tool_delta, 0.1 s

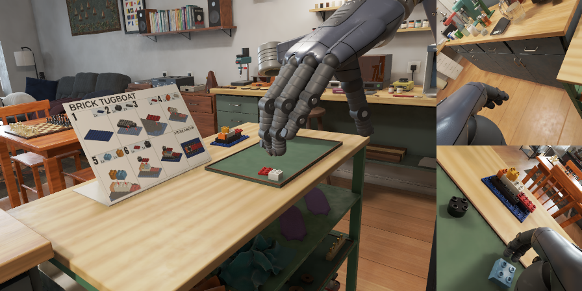R 249 365 1353, 0 100 0, -93 1 36, 51, tips 15 13 124, 24 79 125, 6 80 125, -10 41 66, -21 39 60. L 105 100 363, 0 100 0, 97 0 26, 96, tips 15 12 123, 21 -106 124, 4 -106 125, -13 -107 122, -28 -104 102. Base. Camera 396, -2 29 96, 100 6 0

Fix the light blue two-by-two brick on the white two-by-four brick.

R500500502500500500501t500500500i500499500m500501500r500500500l501500500 L500500500500500500500 B500500500
